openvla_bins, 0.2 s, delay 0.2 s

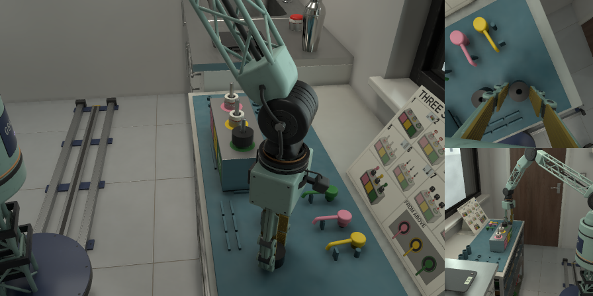R 109 215 858, 0 81 58, -45 52 -73, 61. Base. Camera 716, 0 -81 -58

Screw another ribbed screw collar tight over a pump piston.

128 128 128 128 128 128 65 128 128 128
